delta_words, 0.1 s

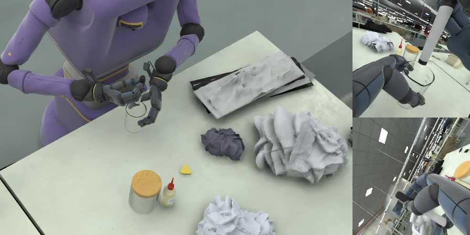R 62 1243 1088, 87 -34 36, 36 -8 -93, 11, tips 17 26 106, 26 53 107, 7 53 107. L 70 1397 1092, -73 53 -43, -51 0 86, 65, tips 17 -1 106, 26 -81 107, 7 -81 107. Camera 1527, 12 78 61, 99 -15 0

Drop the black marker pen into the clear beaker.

R down 24 tipaway 0 close 11t499509498i500494498m500497499 L right 0 close 15t501483501i500512500m500507500
